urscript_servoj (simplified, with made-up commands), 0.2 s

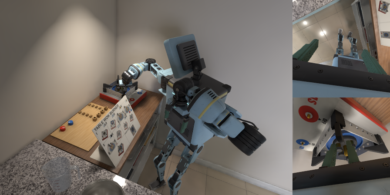R joints 93 107 -87 130 -115 105 -53, 215 -587 1055, -14 -49 -86, 96 -27 0, 26. L joints 134 41 -83 112 125 -105 78, 326 166 1287, 0 0 -100, 0 -100 0, 110. Torso joints 505. Base. Camera 834 578 1825, -51 -67 -54, -83 55 10
right: servoj([1.6296, 1.8607, -1.5127, 2.2676, -2.0030, 1.8290, -0.9282])
right: rq_move(195)
left: servoj([2.3375, 0.7121, -1.4573, 1.9623, 2.1847, -1.8301, 1.3587])
left: rq_move(0)
set_torso([0.505])
set_base([0.000, 0.000, 0.0000])

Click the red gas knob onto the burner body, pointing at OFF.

right: servoj([1.6559, 1.9193, -1.4482, 2.2175, -1.9473, 1.8097, -1.0824])
left: servoj([2.3385, 0.7113, -1.4568, 1.9637, 2.1858, -1.8296, 1.3610])
